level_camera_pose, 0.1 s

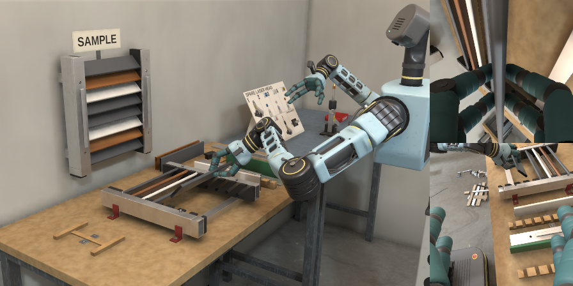R 345 372 1823, -53 48 -70, -74 13 66, 112, tips 19 -66 131, 19 66 131, -19 66 131, -19 -66 131. L 10 558 1505, -75 66 4, 59 70 -41, 4, tips 19 9 130, 19 -11 130, -19 -11 130, -19 9 130. Base. Camera 694, 0 29 96, 100 -1 0
R586593706447548430426513566112t500500500i500500500m500500500r500500500 L503639626425566504559570459004t500500500i500500500m500500500r500500500 B500500500

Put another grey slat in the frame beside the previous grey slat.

L503641626424565504558571460000t500482491i500528483m500529482r500472482
